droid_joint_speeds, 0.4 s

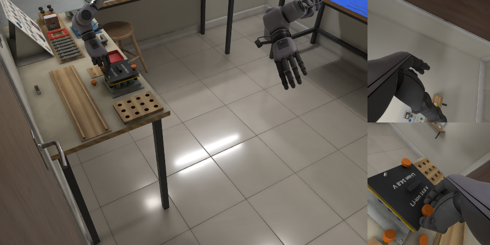R joints -10 44 71 88 -61 -92, 306 -497 898, 1 -1 -100, 51 86 0, 27, tips 14 26 124, 22 68 126, 5 67 125, -11 40 62, -27 38 56. L joints -10 20 122 159 57 -169, 480 332 1119, 34 53 -78, -92 2 -39, 96, tips 15 12 123, 26 -105 124, 5 -106 125, -16 -106 122, -40 -102 103. Torso joints 698. Base. Camera 1427 305 1778, -68 -25 -69, -32 95 -2

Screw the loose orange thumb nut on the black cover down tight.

[0.86, -0.37, -0.81, -1.03, -1.30, -1.71, 0.72, 0.000, 0.000, 0.000, 0.000, 0.000, 0.000, 0.000, 0.003, 0.000, 0.000, 0.000, 0.008, 0.001, 0.000, 0.006, 0.00, 0.00, 0.00, 0.00, 0.00, 0.00, 0.00, 0.000, 0.000, 0.000, 0.000, 0.000, 0.000, 0.000, 0.000, 0.000, 0.000, 0.000, 0.000, 0.000, 0.000, 0.000, 0.000, 0.000, 0.000, 0.000]
